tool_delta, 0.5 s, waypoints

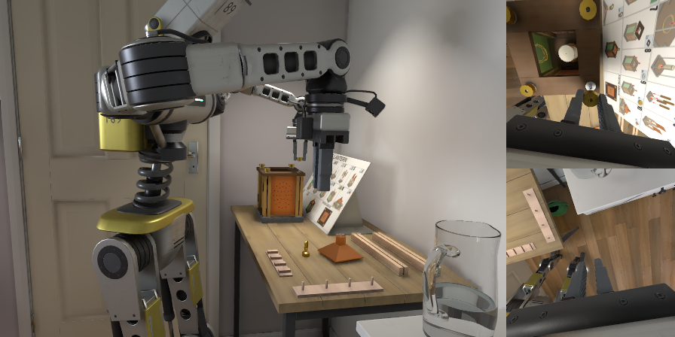R 122 112 616, 0 100 0, 13 0 -99, 16. L 188 157 1408, 0 100 0, 99 0 -13, 25. Base. Camera 1199, 0 14 99, 100 -2 0

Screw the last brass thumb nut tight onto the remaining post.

R500500500 L500500532500500500487 B500500500
